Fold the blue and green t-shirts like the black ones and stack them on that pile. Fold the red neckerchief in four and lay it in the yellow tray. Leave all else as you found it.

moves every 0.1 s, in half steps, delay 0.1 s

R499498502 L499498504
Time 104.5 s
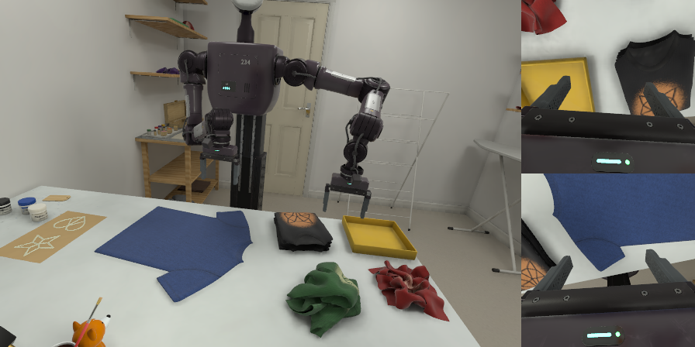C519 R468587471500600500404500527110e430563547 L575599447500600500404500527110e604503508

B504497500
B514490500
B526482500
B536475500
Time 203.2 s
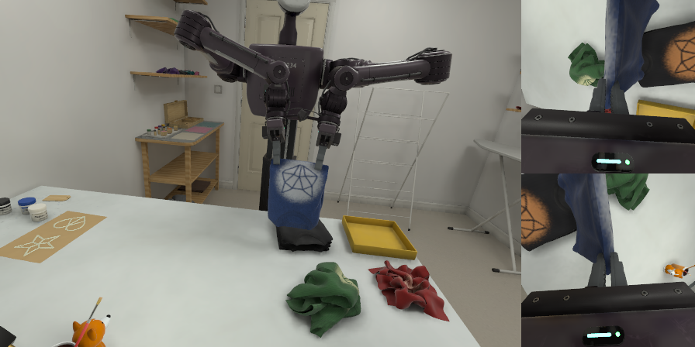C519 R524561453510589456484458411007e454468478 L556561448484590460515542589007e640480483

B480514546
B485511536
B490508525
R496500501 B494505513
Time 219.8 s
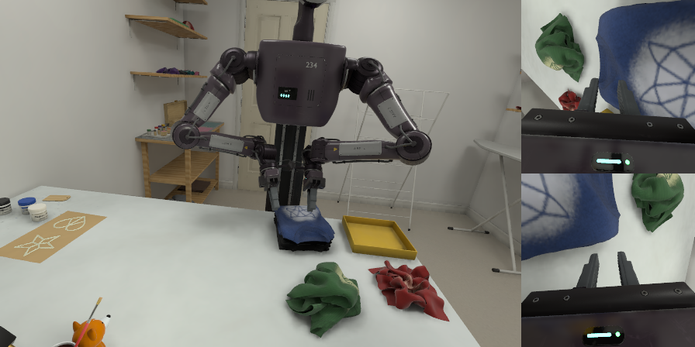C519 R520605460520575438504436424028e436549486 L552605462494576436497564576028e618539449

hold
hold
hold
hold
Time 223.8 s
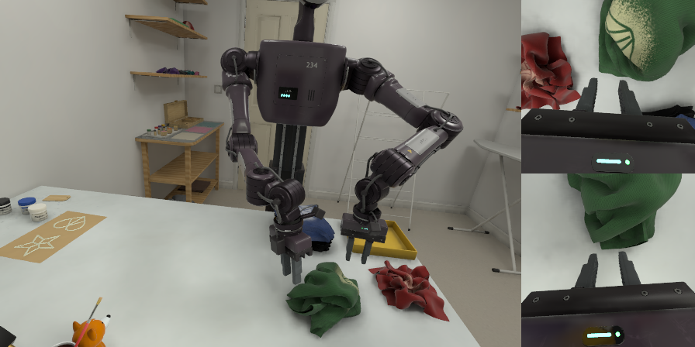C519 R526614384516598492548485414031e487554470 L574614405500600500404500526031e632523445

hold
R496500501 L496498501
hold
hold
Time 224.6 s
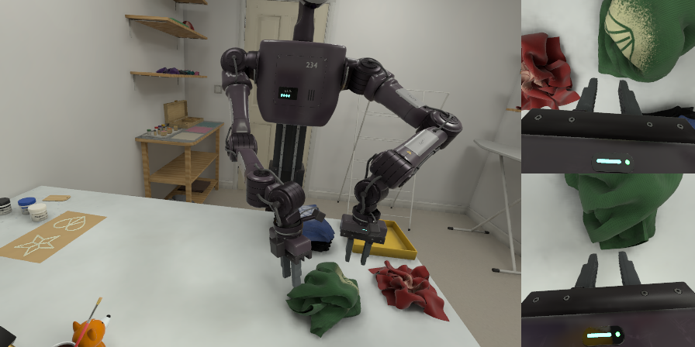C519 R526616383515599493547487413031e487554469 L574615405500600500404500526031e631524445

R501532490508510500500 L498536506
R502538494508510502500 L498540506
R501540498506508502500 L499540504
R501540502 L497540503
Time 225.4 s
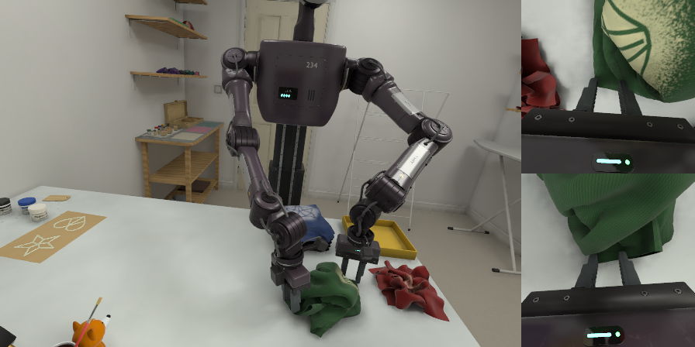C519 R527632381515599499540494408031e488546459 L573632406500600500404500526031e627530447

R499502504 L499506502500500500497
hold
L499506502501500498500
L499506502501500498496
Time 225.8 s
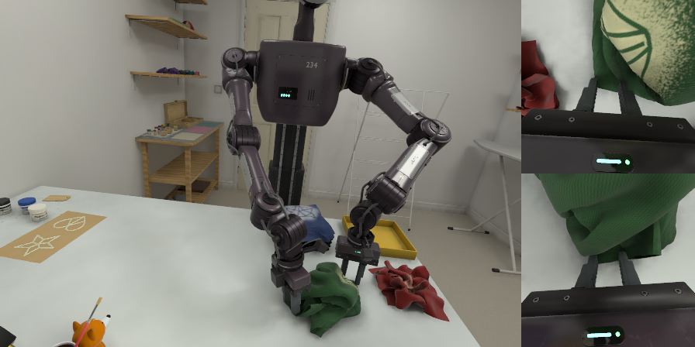C519 R528633381514599499540494409031e489545458 L573632406499600500404499527031e627531447

hold
L503506503501500498503
hold
hold
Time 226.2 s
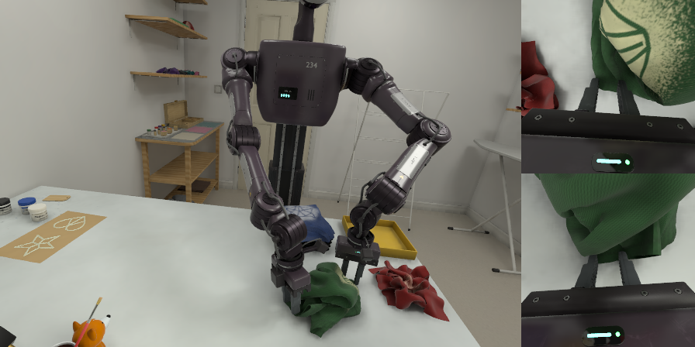C519 R527633381514599499540494409031e489545458 L573632406499600500404499527027e627531447

R498500501500500500496 L501506504501500498497
R498502499500500500490 L496506505501500498490
R501502498
R501502498500500500490 L495506505501500498490
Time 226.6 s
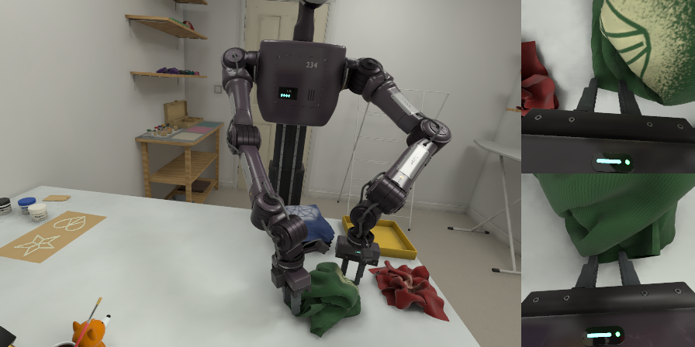C519 R528633380514599499540494409023e489545457 L573632406499600500404499527024e627531447

R498500499500500500497 L499506504501498496496
R500500500500500500493 L498506506501498496492
R501500498 L498506506501500498500
R501500498501500498496 L498506506501500498497
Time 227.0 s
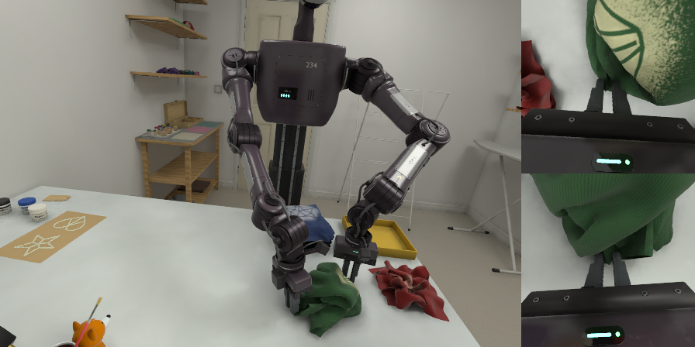C519 R528633379514599500540494409013e490543455 L572632406499600500404499526012e626531447

R500500500 L496506505501500498500
R500500500500500500497 L496506505501500498497
R500500500
R500500500 L498506506
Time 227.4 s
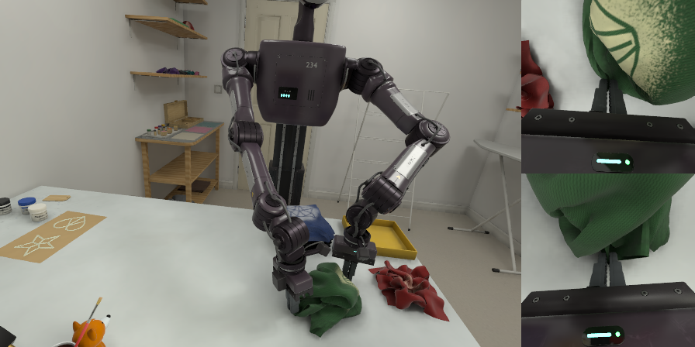C519 R528633378514599500540494409004e490541454 L571632406499600500404499526003e626531446

R501500498 L496506505
L496506505
hold
hold
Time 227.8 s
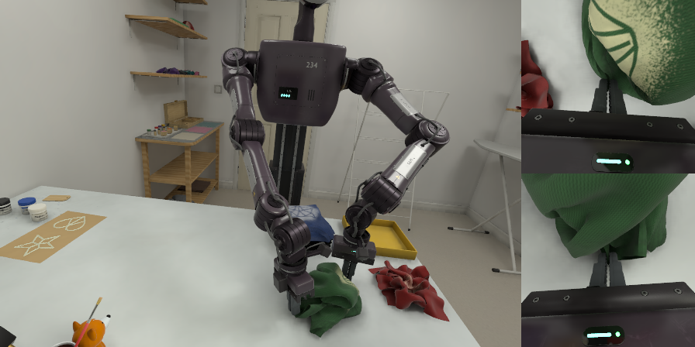C519 R529633377514599500540494409004e491539452 L571632406500600499404500526003e625531446

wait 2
R497500503e501486490
Re501478482
Re500474477
Re502470476
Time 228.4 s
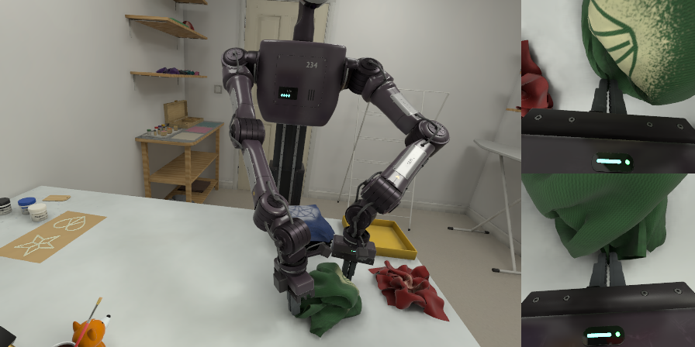C519 R529633377514599500540494409004e491536450 L570632406500600499404500526003e625531446

R495496503498502499500e502470478 L499502504500502500500
R485484502496504499500e483484485 L498492501498508499500
R474472505494506498500e454514502 L499480498498512501500
R469462508494508498500e439534517 L497470495496516501500
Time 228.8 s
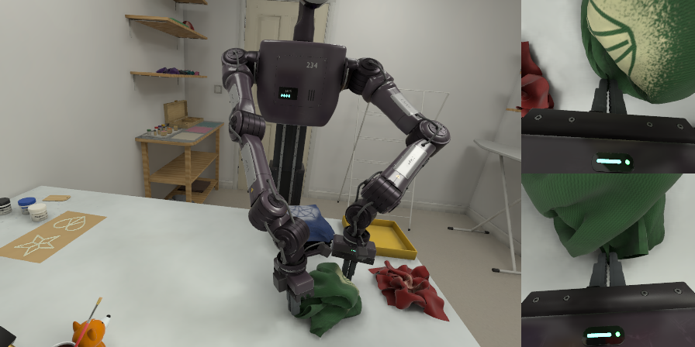C519 R528632377514599498539493408004e490533447 L570632406499600499404500529003e626531446

R468458512494510500500e442534523 L496462493493518502500
R466454509492510500500 L496460493493520502500
R465452507490510499500 L497458489493520502500
R460450503490512499500 L497456487493522502500e511474491
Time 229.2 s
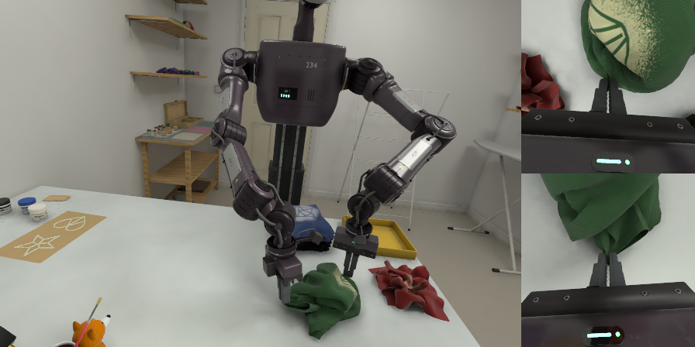C519 R520622378514599490531486406004e473544455 L570623404497600494410500543003e630526446

R455450504490512499500 L495452486493524502500
R453448506490512499500 L494448484493526504500
R450444507487512501500 L492446485493526504500
R448444509487512501500 L492446483489526501500
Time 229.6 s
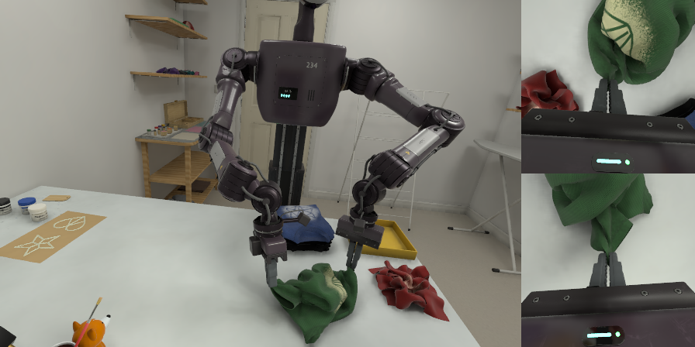C519 R512613378513597482523479405004e465547460 L569614400493599490418500558003e633522446

R443444511488512499500 L489444478485526500500
R439444512488512499500 L488442476483526502500
R437444512487512501500 L484442475481526501500
R437444512485512500500 L480440474479526501500
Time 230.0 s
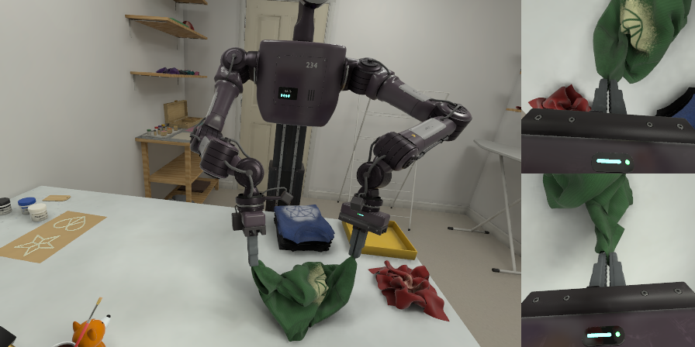C519 R498598380510595469513468406004e455551469 L567600395489597480433507574003e637516446

R434444513486512498500e471506529 L478440473481528501500
R432442515486512498500e461496522 L476438473482528499500
R434442515485514500500e434476515 L476438475480528499500
R434440513487514501500e416458512 L476436475479528501500
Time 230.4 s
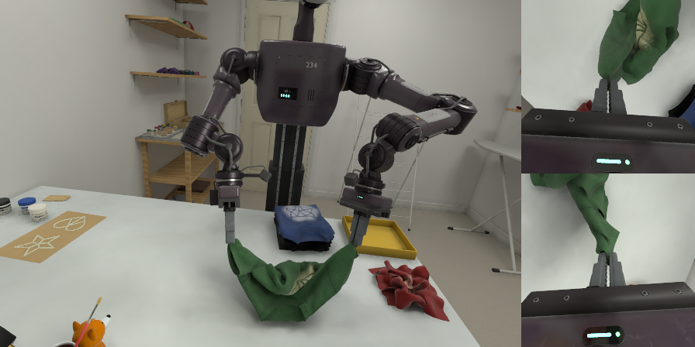C519 R485587383508591459505459409004e448551474 L563588389484594470448518584003e638512445

R439438512488512499500e416448512 L475436477481526501500
R442438513486510498500e421448518 L477436479481526501500
R446438514485510500500e428448520 L480434482480524499500
R451434513485510500500e432442523 L481434485476520496500
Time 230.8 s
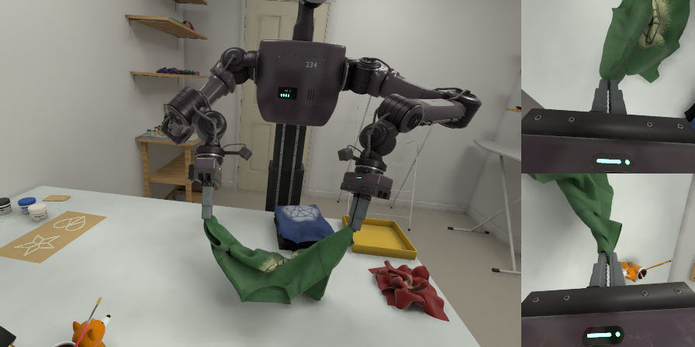C519 R471574385504586449497449414004e430541478 L557574383476589460466531589003e640508445

R456434511484508498500e439438527 L481434485474518495500
R459436512484506498500e444436530 L483434485477518494500
R461436512485506500500e448436529 L485436488479516494500
R463438513485506500500e463448529 L484438489478516496500
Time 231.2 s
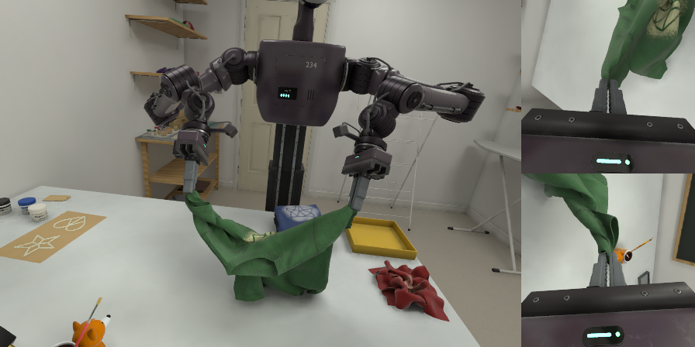C519 R461560388501579439491439421004e415527485 L553560380473582449481548586003e641504445

R468440512486506498500e473462530 L486440490478514496500
R472442511488506499500 L486440490481514495500
R472446511487504501500 L488446492483512495500
R476452510488504499500 L487450494483512495500e503482497
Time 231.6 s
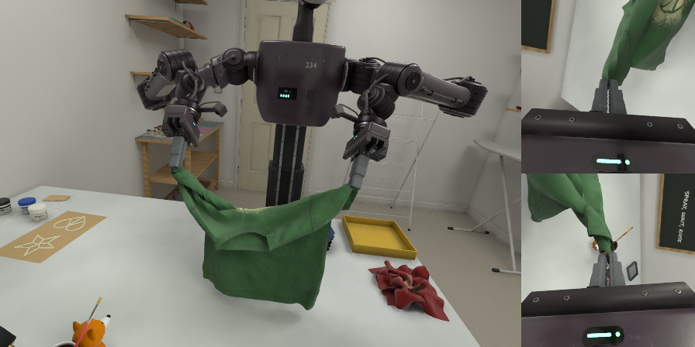C519 R453547390498573431487432428004e408517492 L550546377470574440493561579003e641500444

R479454509490504499500 L489452495483510495500
R481456507492504500500 L493456496486510496500
R485464508492504500500 L492464498490508499500
R492480506 L498480499494504500500
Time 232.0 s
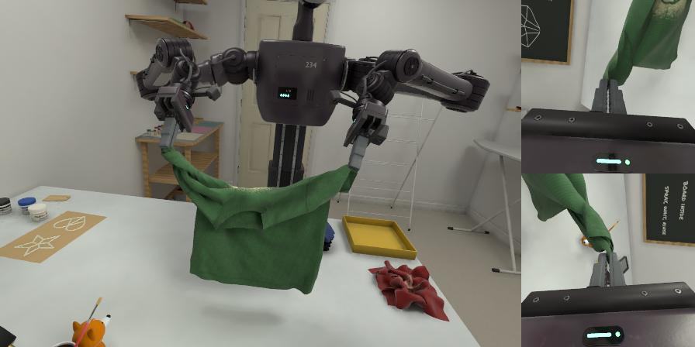C519 R448536391496567426485426434004e405509498 L547536375467567434502570571003e641497444

R499492504
hold
hold
hold
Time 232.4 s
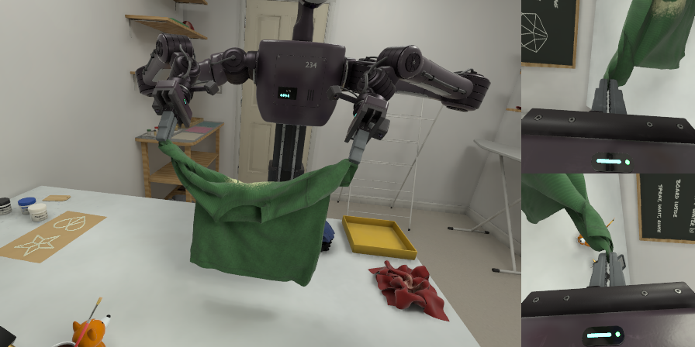C519 R447534392495565425484425436004e404507500 L546534375465566433503572569003e642497444

hold
R503496505 L503498505
hold
R503498503 L503498505
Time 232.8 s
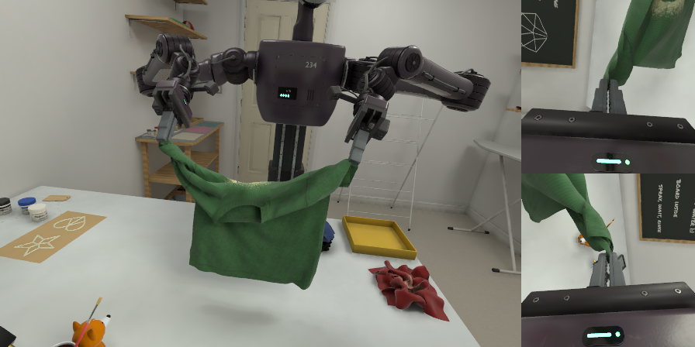C519 R447534392495565425484425436004e404507500 L546534375465566433503572569003e642497444

hold
L501498502
hold
hold
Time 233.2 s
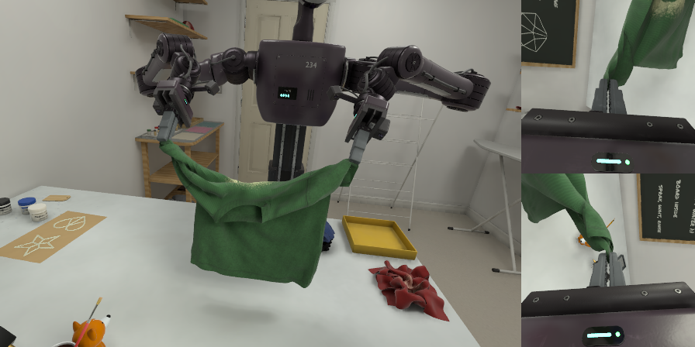C519 R448534392495565425484425436004e404507499 L547534375465566433503572569003e642497444

hold
hold
hold
hold
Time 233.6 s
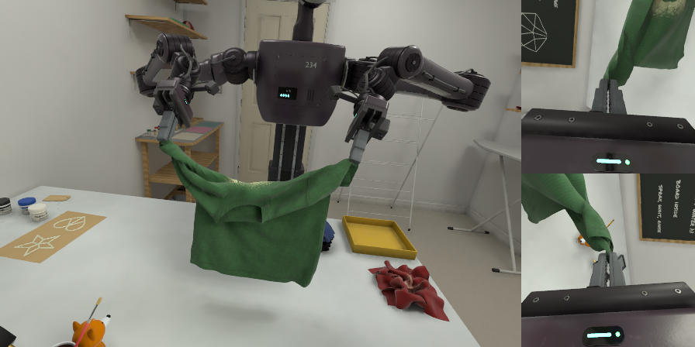C519 R448534392495565425484425436004e404507499 L547534375465566433503572569003e642497444

hold
hold
hold
hold
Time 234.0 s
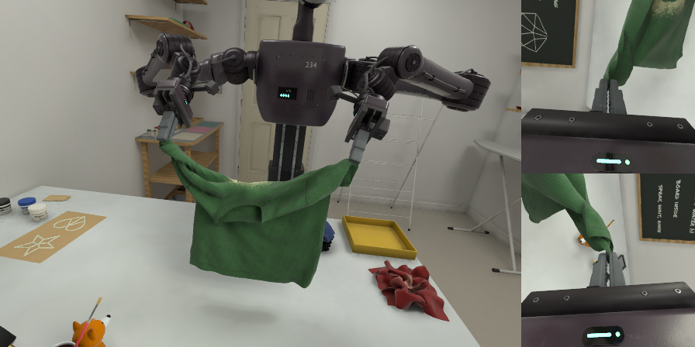C519 R448534392495565425484425436004e404507499 L547534375465566433503572569003e642497444

hold
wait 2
B499495498
B497485494
R496498505 B495475491
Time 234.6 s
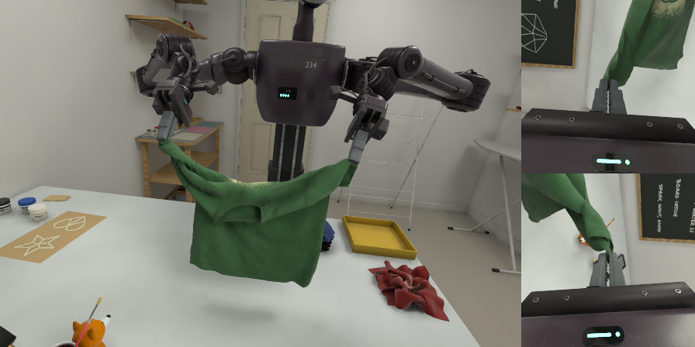C519 R446534393495566425484425436004e403507500 L545534375465565433503572569003e641497444

L488496507499500498500 B493466487
B491457483
B489451481
B488447480
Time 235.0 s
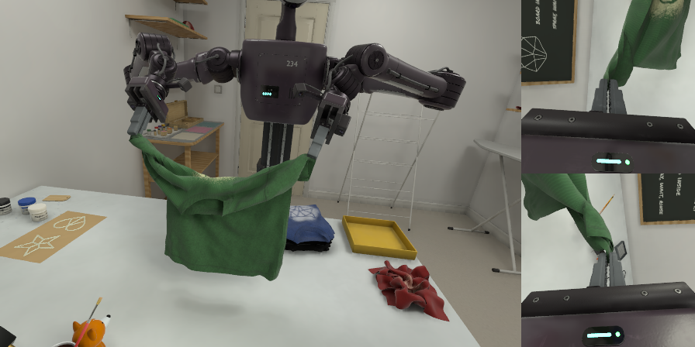C519 R424534402492565425481425437004e388507510 L522534380462565435506572569003e623496444

B488444479
B488443478
B488445478
B489448479
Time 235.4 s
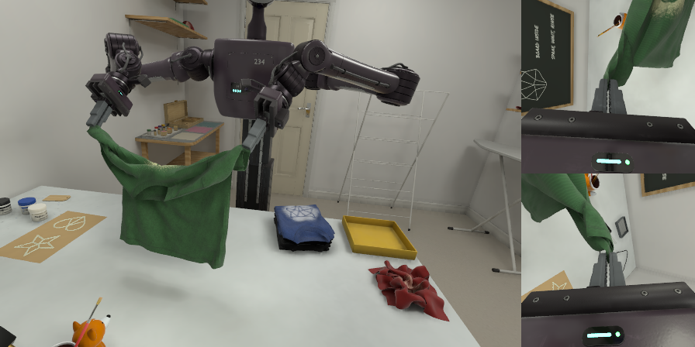C519 R388534420486565426476425438004e358507531 L484534391458566437512572568003e588497447

B490453482
B491459484
B493466487
B495476491
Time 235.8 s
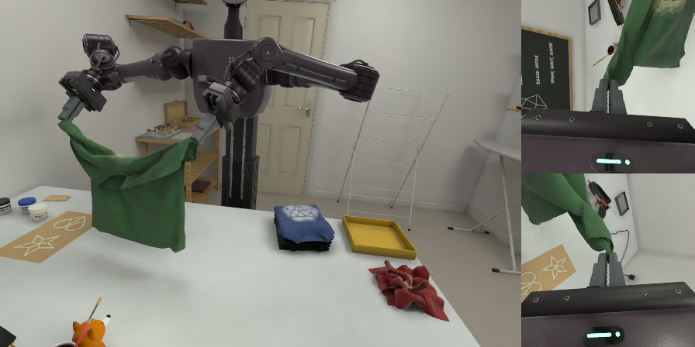C519 R367534432483565426473425440004e344508543 L461534399455566439515572567003e570497450

B497486495
hold
hold
hold
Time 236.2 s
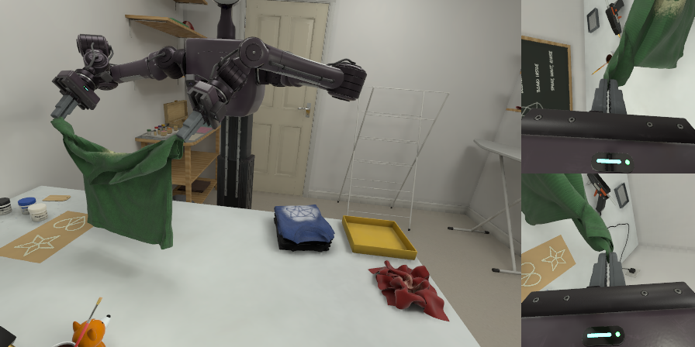C519 R361534436482565427473425440004e338508548 L455534401454566440516572567003e562497452

hold
hold
hold
hold
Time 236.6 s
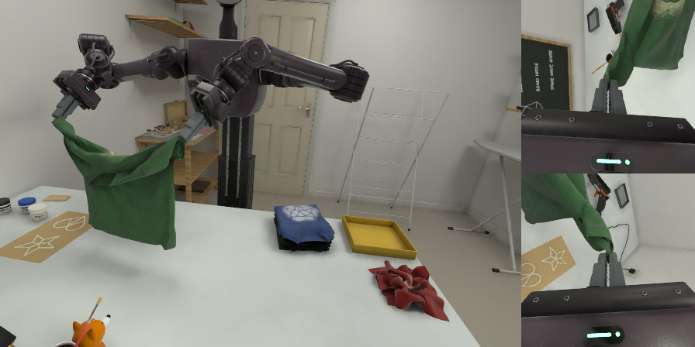C519 R361534436482565427473425440004e338507549 L455534401454565440515572567003e562497451

hold
hold
hold
hold
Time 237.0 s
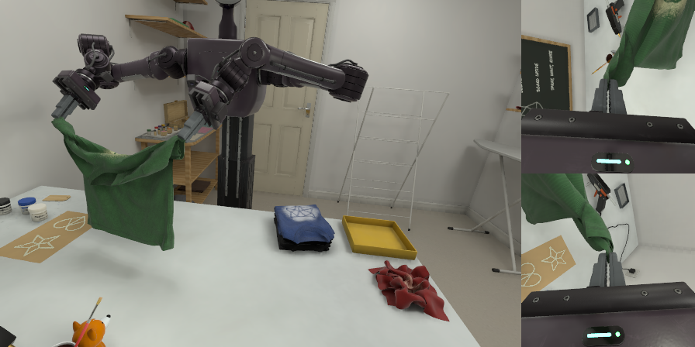C519 R361534435482565427473425440004e338507549 L455534401454566440515572567003e561497451

hold
hold
hold
hold
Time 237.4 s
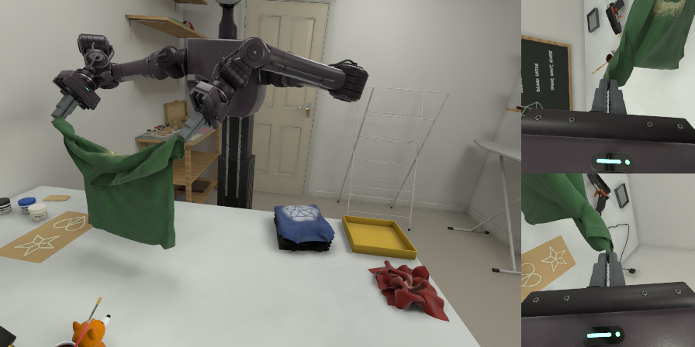C519 R361534436482565427473425440004e338507549 L455534401454566440516572567003e562497451

hold
hold
hold
hold
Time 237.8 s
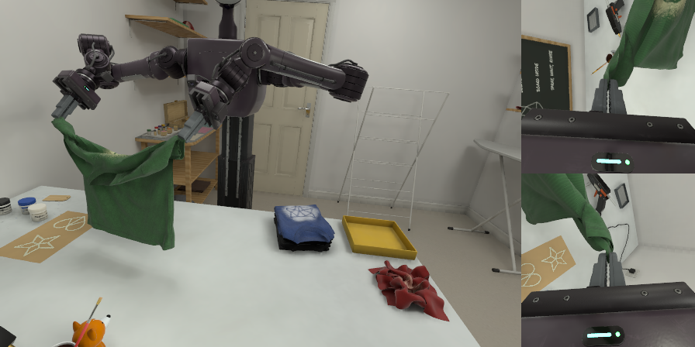C519 R361534436482565427473425440004e338507549 L455534401454566440515572567003e562497451

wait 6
R502498501 L504498501
R504498486 L511498489497496497500
R506500469498498501500 L519500474495494496500
R510502455498494501500 L526502464493492494500
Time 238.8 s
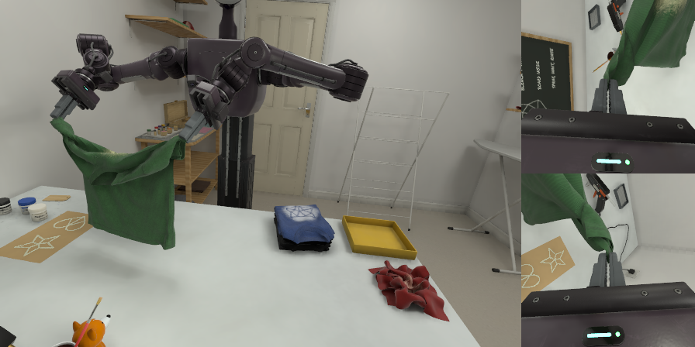C519 R361534433482565426473425440004e338509547 L457534399456565438515573566003e561496451

R510500447497494503500 L531504455493488494500
R509502442495494503500 L530504452491488494500
R508504440495494503500 L530506450489488493500
R506506439495494503500 L531510448489488493500
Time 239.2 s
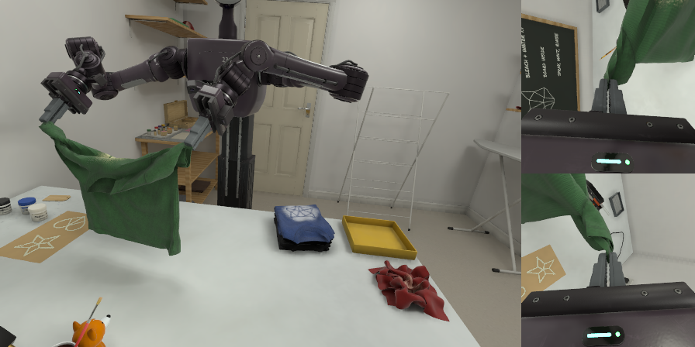C519 R363535420484563424477423440004e341517537 L463535388464563431514576563003e562497452

R507508438496494501500 L527512447489488493500
R504514441496498501500 L521516448493492496500
R501518444493500502500 L516520450494498500500
R499524450493500502500 L514524456493500502500
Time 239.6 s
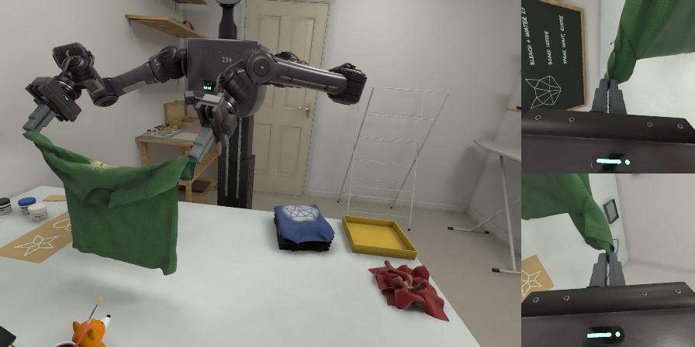C519 R364538404486560421480421443004e346524525 L468539375472560425512580559003e561499451

R499528458493500502500 L512524462
R499526466 L506522469496500501500e493504496
R499522475496500501500 L502520476
R497512487 L502510486498500501500
